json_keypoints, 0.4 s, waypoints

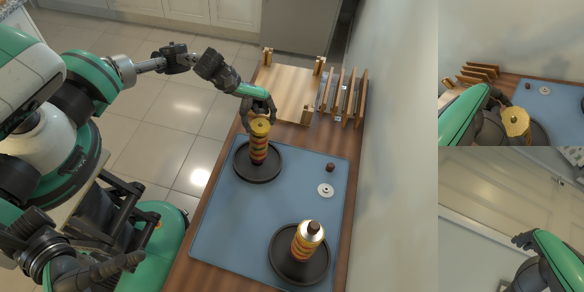R 505 -250 460, 93 32 17, 34 -93 -11, 96, tips 15 -12 123, 21 106 124, 4 106 125, -13 107 122, -28 104 102. L 534 273 201, 26 -32 -91, -77 -64 1, 35, tips 15 -13 125, 15 -80 126, 6 -45 64, -10 -42 57, -22 -41 53. Base. Camera 641 -253 855, -24 53 -82, 94 34 -6
{"right": {"points": [393.2, -288.0, 439.5, 485.2, -195.4, 466.6, 524.8, -303.7, 454.2], "thumb": [14.9, -12.0, 123.1], "index": [21.1, 105.7, 124.2], "middle": [4.0, 106.3, 125.3], "ring": [-12.5, 106.7, 121.6], "little": [-28.1, 104.4, 102.2]}, "left": {"points": [502.8, 311.6, 310.3, 512.9, 255.3, 201.4, 555.0, 290.2, 201.0], "thumb": [15.0, -12.8, 124.6], "index": [15.4, -80.3, 125.7], "middle": [6.5, -44.7, 64.3], "ring": [-10.0, -41.7, 57.3], "little": [-21.8, -41.1, 52.6]}, "base": [0.0, 0.0, 0.000]}

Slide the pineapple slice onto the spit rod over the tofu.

{"right": {"points": [392.8, -287.9, 439.1, 485.0, -195.5, 466.1, 524.4, -303.8, 453.1]}, "left": {"points": [501.7, 311.3, 296.1, 518.8, 259.9, 187.3, 549.0, 285.6, 187.1], "thumb": [16.0, -19.7, 124.0], "index": [16.0, -73.0, 125.3], "middle": [6.5, -44.8, 64.3], "ring": [-10.0, -41.9, 56.9], "little": [-21.5, -41.1, 52.7]}, "base": [0.2, -0.1, -0.001]}
